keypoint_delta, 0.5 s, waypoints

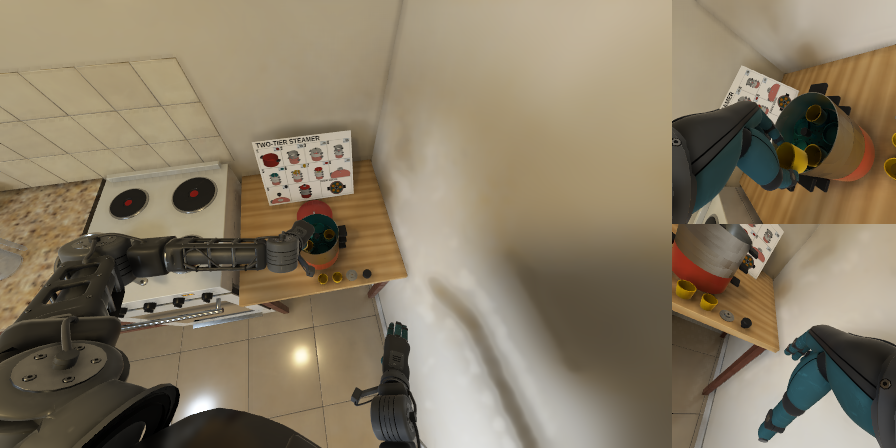R 165 763 -23, 20 98 8, 23 -13 96, 96, tips 15 -12 123, 21 106 124, 4 106 125, -13 107 122. L -114 695 287, -24 96 11, -44 0 -90, 20, tips 15 -22 124, 15 -69 126, 7 -45 65, -10 -42 58. Base. Head 25 63. Camera 1740, 0 89 45, 100 0 0

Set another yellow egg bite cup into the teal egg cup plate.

R499500500501500500502500499i500500500r500500500 L498547568509501524501501493t501492499i501508499m500500500r500501501 B500500500
